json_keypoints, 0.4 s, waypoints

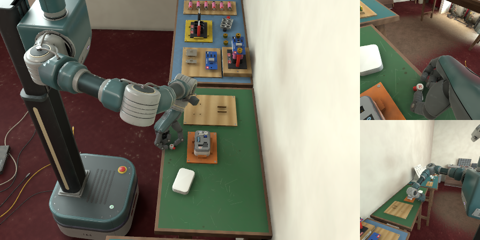R 442 -178 5, 27 -39 -88, -82 -57 0, 12, tips 17 28 106, 17 66 107, 7 43 74, -10 40 66, -22 39 60. Base. Camera 580 -992 1049, -9 67 -74, 99 13 0
{"arm": {"points": [410.2, -131.0, 110.3, 455.7, -168.9, 4.7, 429.2, -187.4, 4.8], "thumb": [17.3, 27.5, 106.4], "index": [17.5, 66.5, 107.4], "middle": [6.6, 43.3, 73.9], "ring": [-10.0, 40.4, 66.1], "little": [-21.7, 38.7, 59.8]}, "base": [0.0, 0.0, 0.000]}

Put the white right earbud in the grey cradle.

{"arm": {"points": [410.1, -131.1, 110.3, 452.6, -171.0, 4.7, 432.0, -185.4, 4.8], "thumb": [17.3, 32.5, 106.4], "index": [17.5, 60.4, 107.5], "middle": [6.6, 43.3, 74.0], "ring": [-10.1, 40.4, 66.2], "little": [-21.5, 38.7, 59.7]}}
